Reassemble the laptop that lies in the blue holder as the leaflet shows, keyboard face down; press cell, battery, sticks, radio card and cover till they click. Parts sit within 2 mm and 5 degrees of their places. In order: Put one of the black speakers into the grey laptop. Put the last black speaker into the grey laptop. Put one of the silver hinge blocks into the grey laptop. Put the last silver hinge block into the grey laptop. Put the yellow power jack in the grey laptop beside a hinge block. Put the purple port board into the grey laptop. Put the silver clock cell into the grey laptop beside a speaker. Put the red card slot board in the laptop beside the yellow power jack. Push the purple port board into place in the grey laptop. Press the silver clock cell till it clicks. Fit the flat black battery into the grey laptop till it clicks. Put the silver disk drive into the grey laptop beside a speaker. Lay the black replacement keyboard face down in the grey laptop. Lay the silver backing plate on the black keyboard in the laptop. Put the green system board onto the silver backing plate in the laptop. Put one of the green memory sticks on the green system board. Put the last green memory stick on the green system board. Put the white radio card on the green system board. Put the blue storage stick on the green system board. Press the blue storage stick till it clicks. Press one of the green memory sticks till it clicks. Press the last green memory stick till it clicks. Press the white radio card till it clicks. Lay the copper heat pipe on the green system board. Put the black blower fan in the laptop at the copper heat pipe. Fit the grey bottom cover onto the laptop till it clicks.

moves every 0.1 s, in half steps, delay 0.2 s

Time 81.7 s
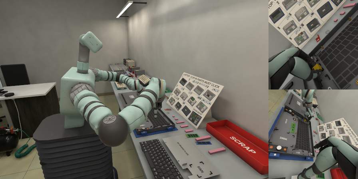C518 R528592427500600501536500593057t513492604i513587605m505537562e481562346 L524625522501600497403500476005t513472604i513447605m505462553e460578580

Rt500502501i500497501 Lt501491497i501509498
Rt500508501i500492499 Lt500497499i500503499
Rt500511498i500488493 Lt500501500i500499500
Rt500512492i500488488 Lt500501500i500499500
Rt500512487i500490488 Lt500502500i500498500
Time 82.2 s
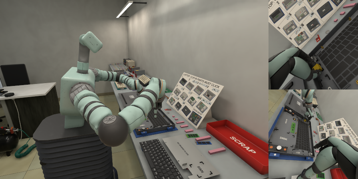C518 R528592427500600501536500593055t513492604i513583605m505537562e481562346 L524625522501600497403500476006t513472604i513446605m505462553e460578580

Rt500510489i501490493 Lt500502500
Rt500511493i501490497
Rt501509497i501497499 Lt500503500m500501503
Rt500504499 Lt500503500m500500505
